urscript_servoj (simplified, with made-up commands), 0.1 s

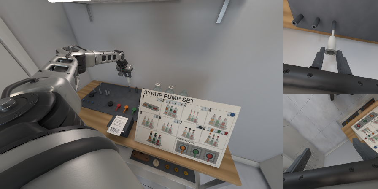R joints -18 131 40 103 -49 94 -144, 371 -283 432, 0 0 -100, 0 100 0, 110. L joints 93 70 -110 55 97 -51 9, 520 629 170, 40 18 -90, -40 92 0, 31. Torso joints 484. Base. Head 44 40. Camera 101 60 548, 55 54 -64, 70 -71 0
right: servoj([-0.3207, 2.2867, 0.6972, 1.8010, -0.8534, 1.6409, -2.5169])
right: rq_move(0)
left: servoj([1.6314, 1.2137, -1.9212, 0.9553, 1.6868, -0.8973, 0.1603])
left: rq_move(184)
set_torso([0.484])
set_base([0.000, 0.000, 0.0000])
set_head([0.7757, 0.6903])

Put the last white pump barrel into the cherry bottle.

right: servoj([-0.3206, 2.2854, 0.6966, 1.8026, -0.8543, 1.6399, -2.5166])
left: servoj([1.7101, 1.2290, -1.9177, 0.9765, 1.6557, -0.9709, 0.1672])
left: rq_move(200)
set_base([0.000, 0.000, -0.0003])
set_head([0.7729, 0.6901])
